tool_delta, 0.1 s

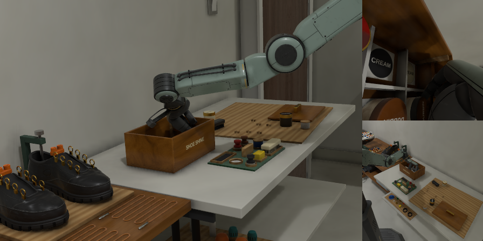R 17 434 1494, 54 83 17, -28 -1 96, 33, tips 19 21 148, 19 93 150, 8 54 76, -13 51 67. Base. Camera 481, -1 24 97, 100 5 0

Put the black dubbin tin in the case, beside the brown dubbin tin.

R500500500500500500504t500497500i500502500m500499503r500499502 B500500500
